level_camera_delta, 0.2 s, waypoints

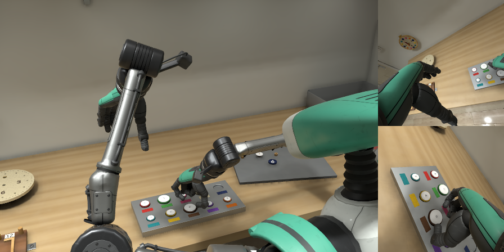R -15 705 937, -1 100 -1, -81 0 59, 24, tips 17 20 108, 16 75 108, 6 43 73, -10 41 64, -22 40 58. L -135 393 770, 0 100 0, 57 0 -82, 96, tips 15 12 123, 21 -106 124, 4 -106 125, -13 -107 122, -28 -104 102. Base. Camera 1578, -1 44 90, 100 3 0

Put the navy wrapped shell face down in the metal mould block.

R517487516500505500499t500500499i500499499m499500501r500500501l500499501 L500501500 B500500500
